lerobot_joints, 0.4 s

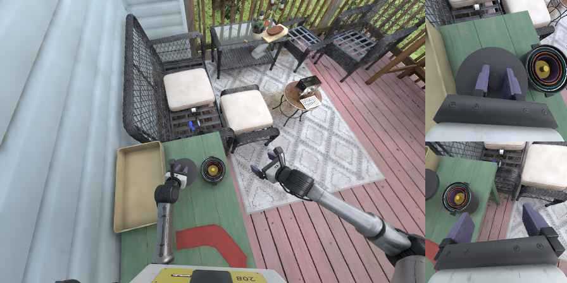R joints 11 60 -47 129 -155 42 29, 400 -216 244, 59 44 -68, 60 -80 0, 94. L joints -23 -10 -1 121 4 -53 161, 374 163 147, 71 -14 -69, -19 -98 0, 27. Torso joints 548. Base. Camera 219 2 874, 40 1 -92, 4 -100 0
{"right_j1.pos": 11.0, "right_j2.pos": 60.4, "right_j3.pos": -47.0, "right_j4.pos": 129.0, "right_j5.pos": -155.1, "right_j6.pos": 41.7, "right_j7.pos": 29.4, "right_grip.pos": 100, "left_j1.pos": -23.0, "left_j2.pos": -9.8, "left_j3.pos": -1.4, "left_j4.pos": 120.7, "left_j5.pos": 3.7, "left_j6.pos": -52.5, "left_j7.pos": 161.4, "left_grip.pos": 29, "t1.pos": 547.9, "forward.pos": 0.0, "left.pos": 0.0, "turn_left.pos": 0.0}

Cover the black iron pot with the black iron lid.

{"right_j1.pos": 11.0, "right_j2.pos": 60.3, "right_j3.pos": -47.0, "right_j4.pos": 129.0, "right_j5.pos": -155.1, "right_j6.pos": 41.8, "right_j7.pos": 29.4, "right_grip.pos": 100, "left_j1.pos": -19.1, "left_j2.pos": -8.7, "left_j3.pos": -8.5, "left_j4.pos": 119.8, "left_j5.pos": 9.0, "left_j6.pos": -58.7, "left_j7.pos": 152.5, "left_grip.pos": 0, "t1.pos": 547.4, "forward.pos": -0.2, "left.pos": 0.0, "turn_left.pos": 0.0}
